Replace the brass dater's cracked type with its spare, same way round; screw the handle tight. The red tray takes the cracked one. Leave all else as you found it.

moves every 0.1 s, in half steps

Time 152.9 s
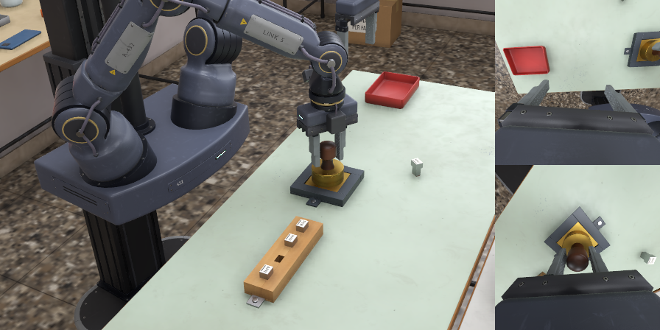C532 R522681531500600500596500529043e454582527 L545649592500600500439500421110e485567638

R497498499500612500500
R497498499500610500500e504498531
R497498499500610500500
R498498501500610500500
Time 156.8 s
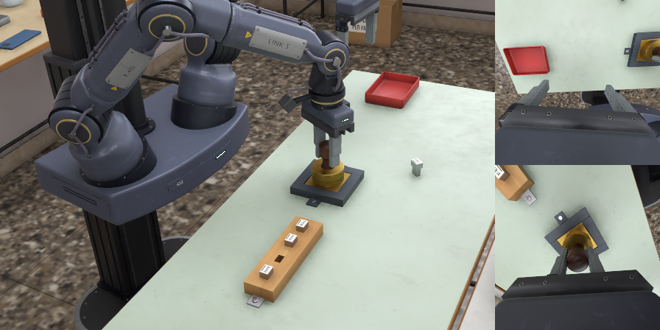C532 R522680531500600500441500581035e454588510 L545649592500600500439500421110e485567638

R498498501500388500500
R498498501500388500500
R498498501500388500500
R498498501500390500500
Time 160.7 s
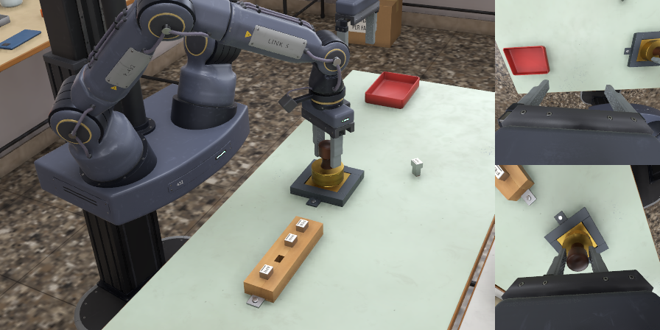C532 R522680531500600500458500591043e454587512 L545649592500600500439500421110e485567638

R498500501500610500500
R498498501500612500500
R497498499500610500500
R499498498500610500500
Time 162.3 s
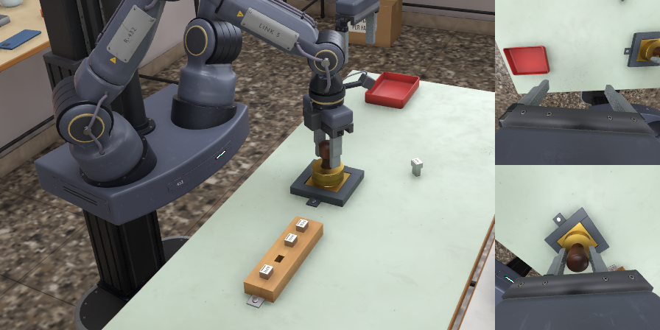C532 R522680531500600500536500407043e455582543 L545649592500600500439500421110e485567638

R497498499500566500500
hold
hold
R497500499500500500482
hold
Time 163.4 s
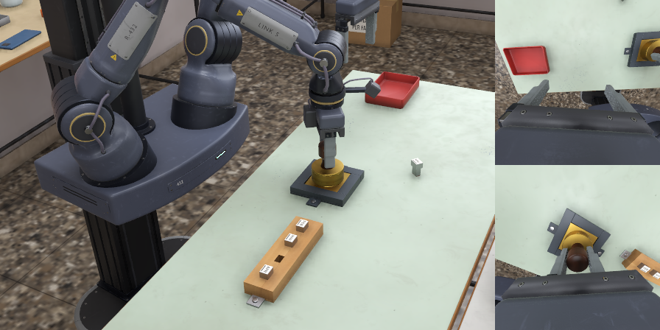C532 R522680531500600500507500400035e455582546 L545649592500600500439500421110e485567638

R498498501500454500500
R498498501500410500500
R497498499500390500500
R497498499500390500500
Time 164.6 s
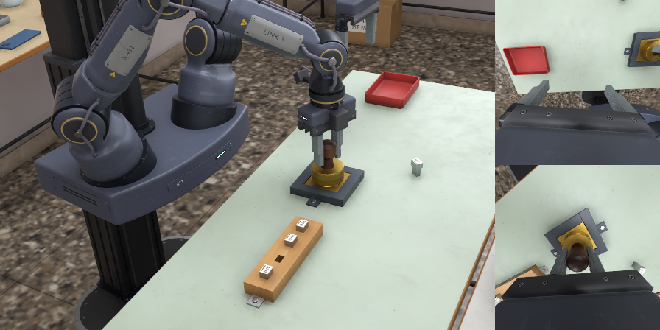C532 R522680531500600500576500565035e454582524 L545649592500600500439500421110e485567638

R499498498501388502500
R500498500501388502500
R498498501500390500500
R498498501500390500500
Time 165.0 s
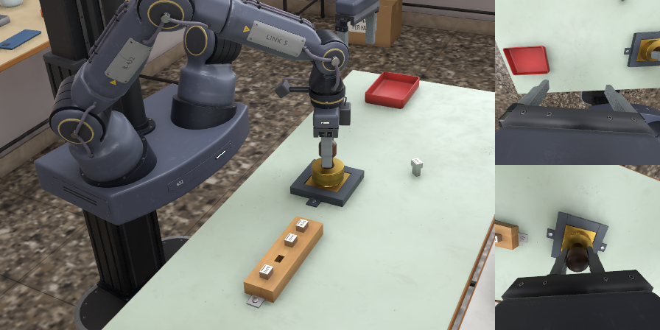C532 R522680531500600500506500600035e454585516 L545649592500600500439500421110e485567638

R498498501500388500500
R497498499500388500500
R497498499500390500500
R498498501500388500500
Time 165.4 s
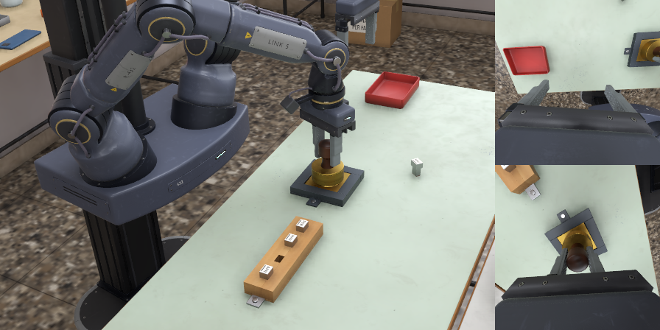C532 R522680531500600500432500574035e454588510 L545649592500600500439500421110e485567638

R498498501500388500500
R498498501500390500500
R498498501500388500500
R498498501500388500500
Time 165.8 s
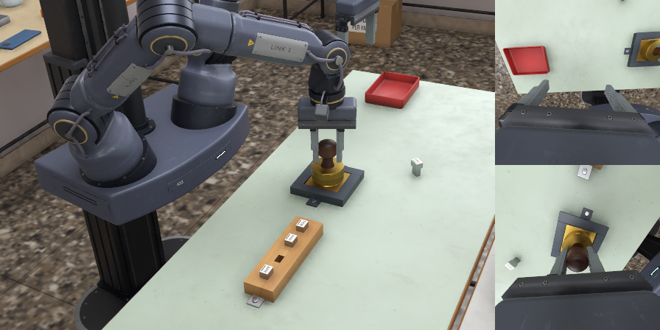C532 R522680531500600500400500503035e454591504 L545649592500600500439500421110e485567638

R498498501500390500500
R498498501500390500500
R498498501500388500500
R497498499500388500500
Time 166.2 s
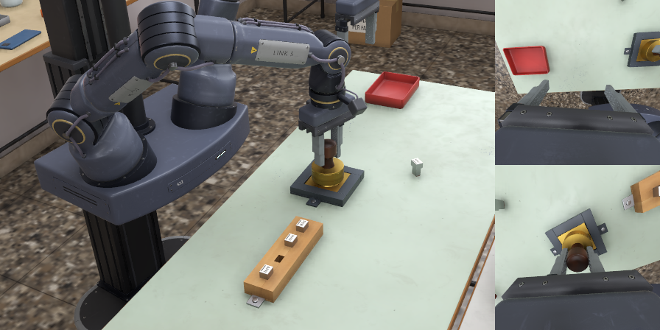C532 R522680531500600500428500431035e455596499 L545649592500600500439500421110e485567638

R497498499500388500500e504528473
R497498499500388500500
R498498501500388500500
R498498501500394500500
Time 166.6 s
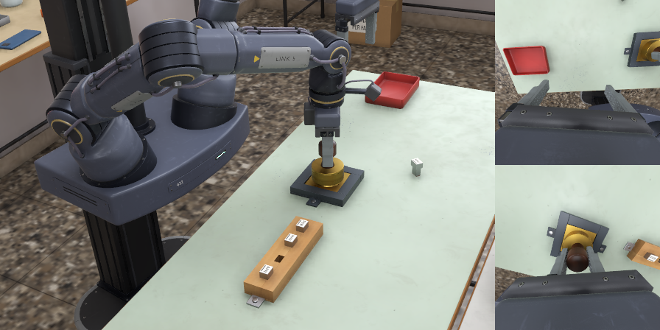C532 R522680531500600500499500400035e456601494 L545649592500600500439500421110e485567638

R497494499500432500500
R497492499
R497492499
hold
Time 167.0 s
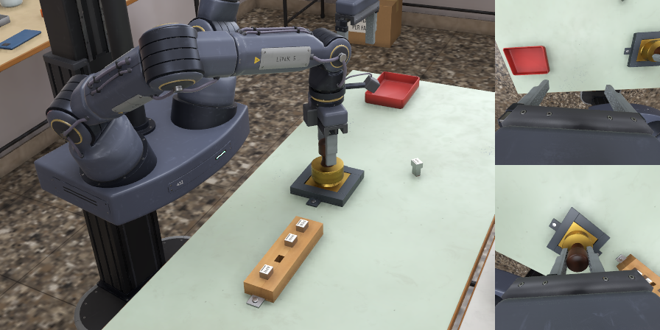C532 R522679531500600500520500402035e456602493 L545649592500600500439500421110e485567638

hold
hold
R499484498
R497468499 L496500498500502500489
R491450494 L492504488500508500500
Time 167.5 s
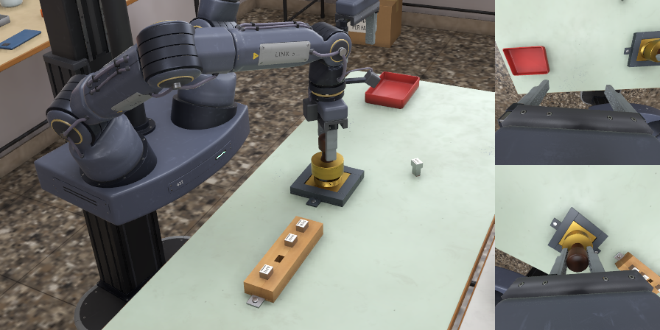C532 R522675531500600500519500402035e455601493 L545649592500600500438500422110e485567638

R483444482499506498500 L488510474500518500477
R465458458500516500500 L478520450500532500500
R443478437500524500500 L470530429500548500479
R430492420500530500500e421476454 L463538412500560500500
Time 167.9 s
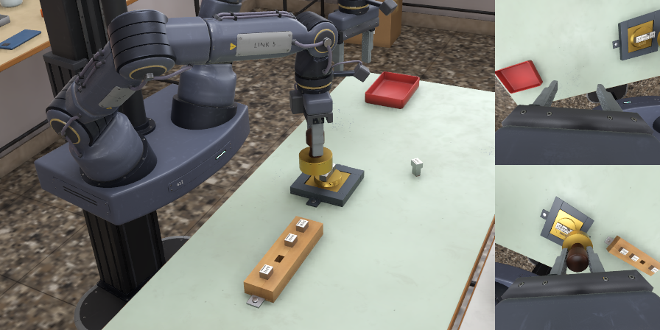C532 R514668521500600500507500400035e446595490 L540654580499600500419500441076e489568634

R425496416500532500500 L461542408499562498488
R423498414500532500500 L459544402499564498500
R423498414500532500500 L460542404500564500489
R423498414500532500500 L460542404500566500500
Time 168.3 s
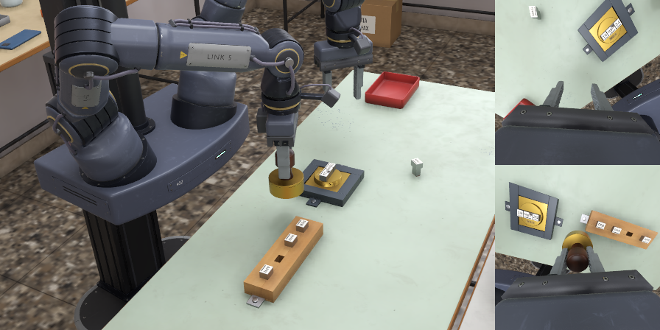C532 R498668503501600500483500401035e427589483 L532664560500600501401500484053e497569623

R426498415501532502500 L462540407497564499489
R427496416501532502500 L462540407497564499500
R425496416498532501500 L463540409500562500490
R425498416498532501500 L468538423500552500500
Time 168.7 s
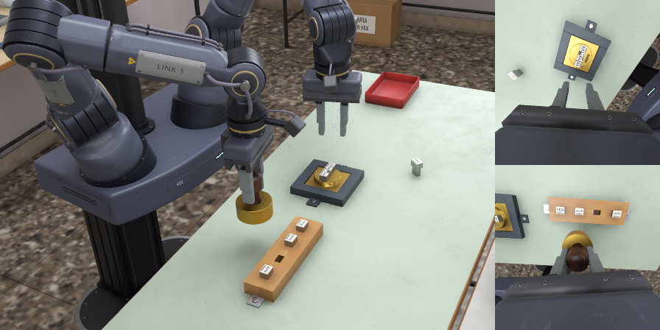C532 R483667485500600500461500408035e410585482 L525673541500600501404500530032e505574608

R425498416500532500500 L473532438498542501500
R427498416500532500500 L483522461497528499500
R427498416500532500500 L490514478499516498500
R428498418498532501500 L492510488500510500500
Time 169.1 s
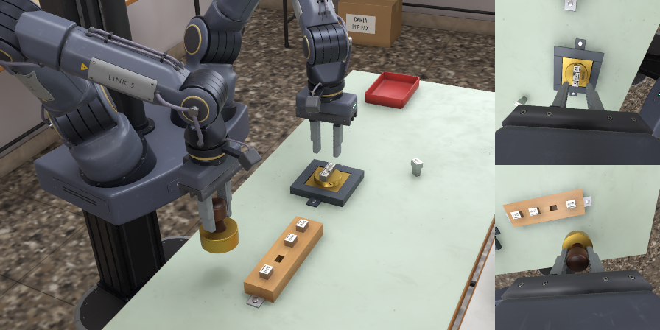C532 R467668467500600501440501420035e398581485 L522677533500600501412500547032e508578599

R433496425498530501500 L493510490500508500500
R452496446498522501500 L498512494
R468498466500514500500 L498516497498502501500
R486498486 L500516500498502501500
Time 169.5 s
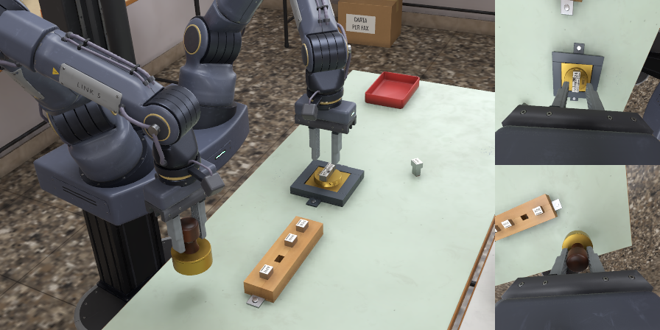C532 R458668456500600500429500429035e392580487 L521680531500600500413500550032e509579596

L499514503
hold
L499502503
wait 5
R501496504 L501500504
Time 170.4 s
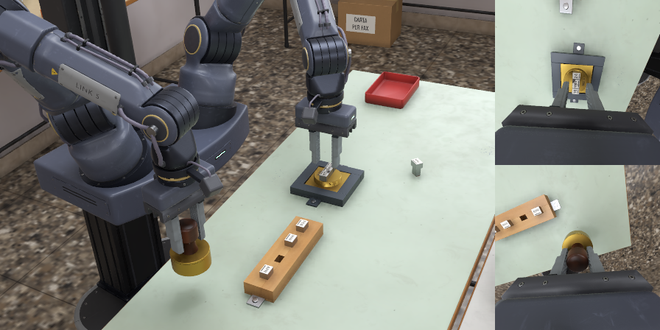C532 R458668456500600500430500429035e392580487 L521682531500600500413500550032e510580596

hold
R501498504
hold
hold
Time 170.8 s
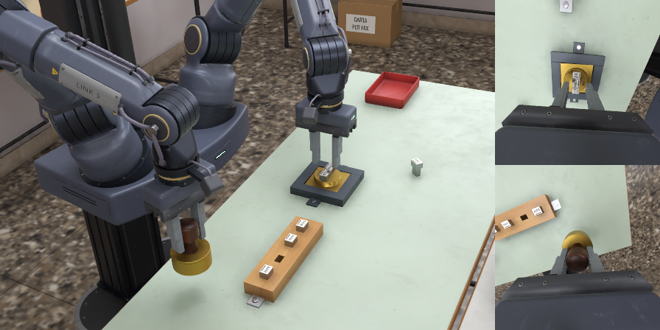C532 R458668456500600500430500429035e392580487 L521682532500600500413500550032e510580596

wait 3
L501506502500498500500
L503514501500496500500
L503520501500496500500
L501520502
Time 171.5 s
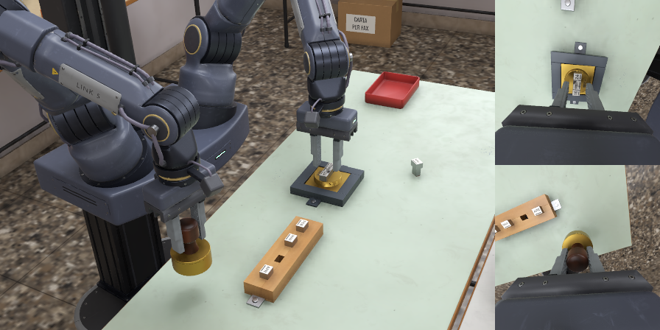C532 R458668456500600500430500429035e392580487 L522685531500600500412499548032e510581595

L501518502499498498500
L501516502
hold
L498502501
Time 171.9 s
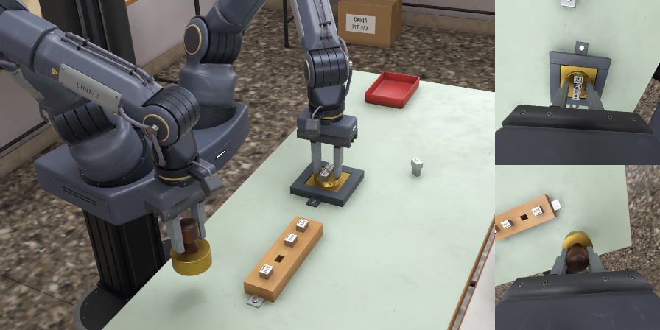C532 R458668456500600500430500429035e392580487 L522688531500600500412500547032e511582593

L498498501500500500500
L499498503500500500468
hold
hold
hold
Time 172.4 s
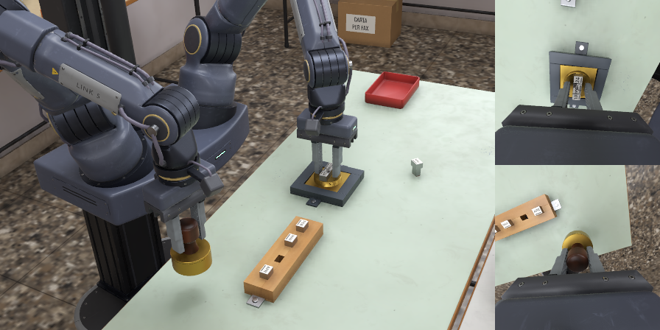C532 R458668456500600500430500429035e392580487 L522688531500600500412500547021e511582593

hold
hold
hold
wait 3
L498484501
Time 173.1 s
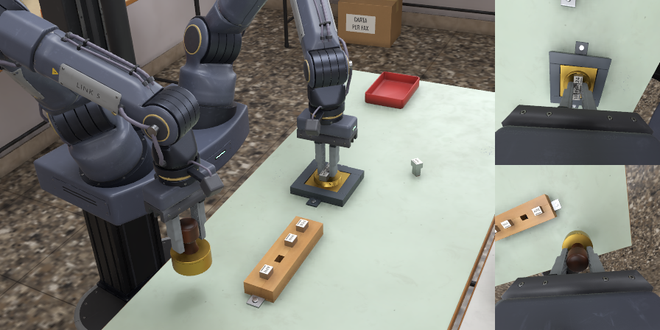C532 R458668456500600500430500429035e392580487 L522688531500600500412500547015e511582593

L498466501
L499448503
L502440506
L510446522
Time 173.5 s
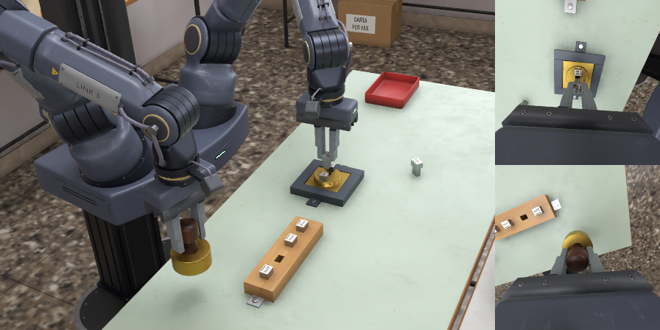C532 R458668456500600500430500429035e392580487 L522677532500600500412500547015e509579597

L522456543
L534474573
L546488594
L552496607
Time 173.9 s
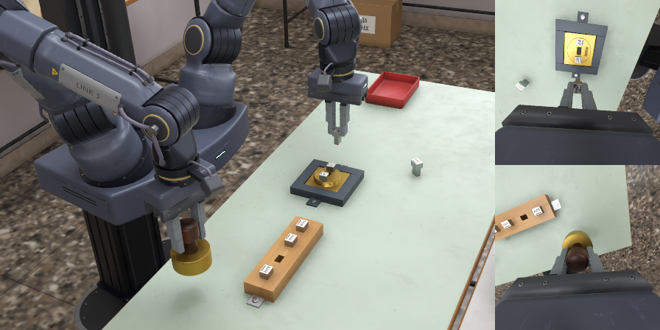C532 R458668456500600500430500429035e392580487 L530673548500600500412500547015e507575610

L551500605
L552500607
L552500607
L550498604
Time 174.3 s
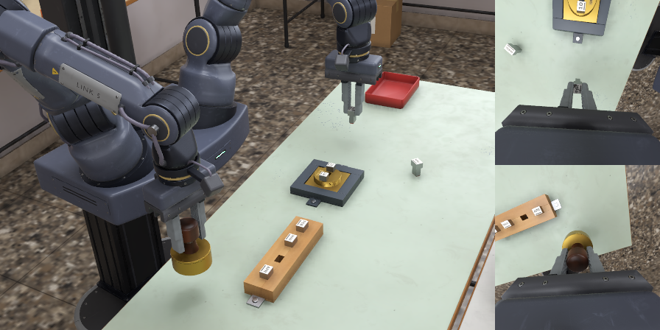C532 R458668456500600500430500429035e392580487 L541673569500600500412500547015e504572623

L552498607
L552498607
L553498604
L553498604
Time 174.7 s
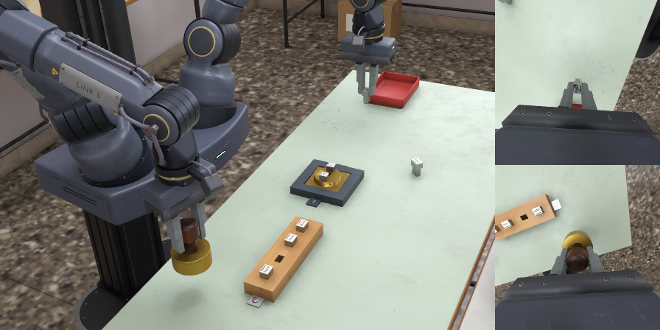C532 R458668456500600500430500429035e392580487 L552673591500600500412500547015e500572632

L551500605
L550500604
L550502604
L548514598
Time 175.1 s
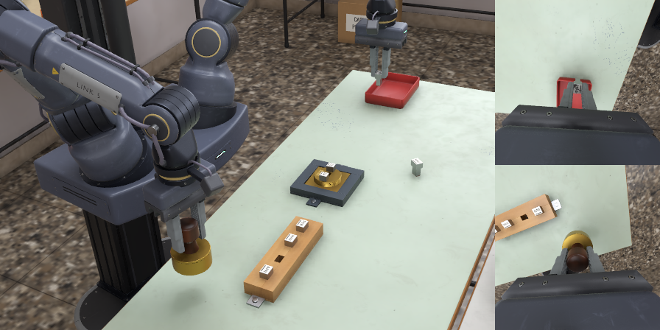C532 R458668456500600500430500429035e392580487 L562673613500600500412500547015e500572636

L542524588
L530526564
L518522538
L507512517
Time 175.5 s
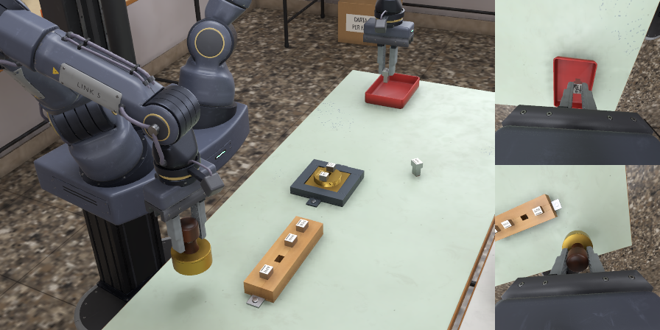C532 R458668456500600500430500429035e392580487 L568679625500600500412500547015e505575638

L501504504
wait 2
L498498501
L498500501
L498514501
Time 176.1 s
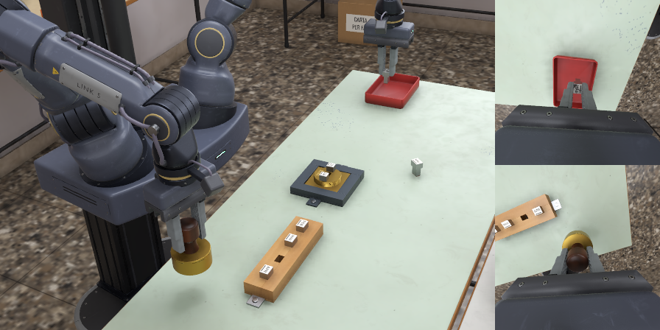C532 R458668456500600500430500429035e392580487 L569679625500600500412500547015e505576638

L498528501
L498536501
L498536501
L498528501
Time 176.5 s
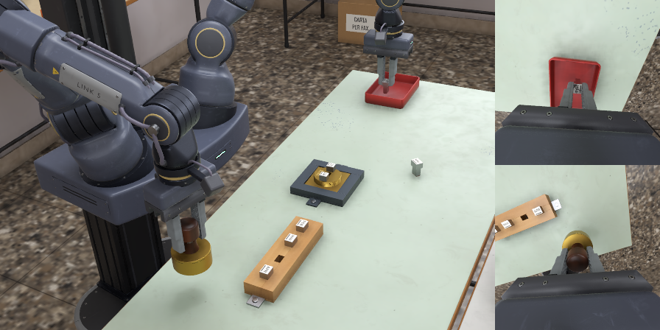C532 R458668456500600500430500429035e392580487 L569687625500600500412500547015e509578638

L497520499500500500517
L497508499
hold
hold
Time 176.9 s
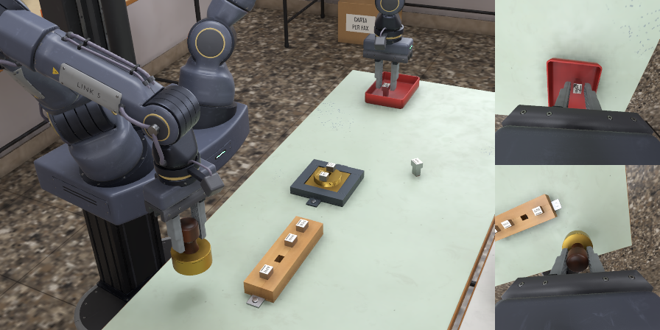C532 R458668456500600500430500429035e392580487 L568689625500600500412500547032e510579637

hold
hold
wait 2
R494498494 L498484501
R492498488 L499468498
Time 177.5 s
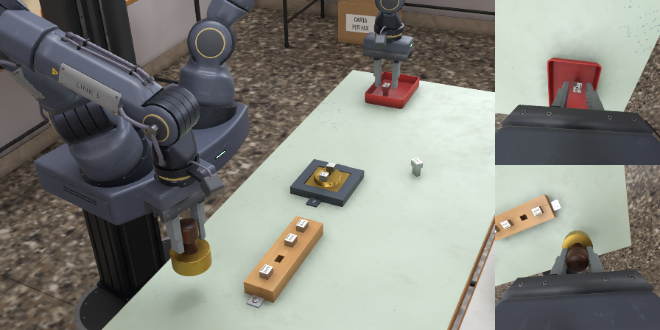C532 R458668456500600500430500429035e392580487 L568687625500600500412500547032e510578637

R490498485 L494450487
R491498487 L484444469
R493496493 L469456439
R496496498 L453476408
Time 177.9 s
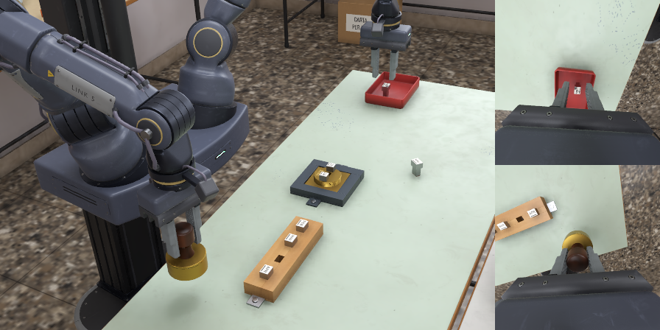C532 R457667453500600500430500429035e392581487 L564677615500600500412500547032e504574637

L445492388500502500500
L442498380
L440498377
L438498375
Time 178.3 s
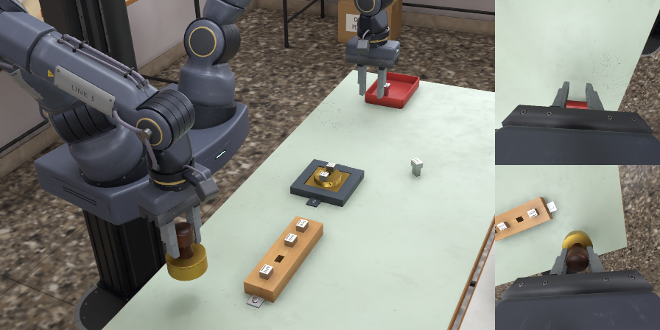C532 R457667453500600500430500429035e392581487 L552677590500600500412500548032e502573632

L440500377
L440500377
L441500379
L441498379
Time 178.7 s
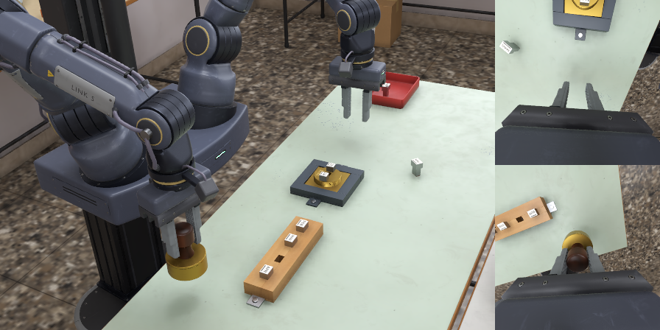C532 R457667453500600500430500429035e392581487 L540677564500600501412500548032e506574621

L441498379500502500500
L440498377
L440500377
L440500377
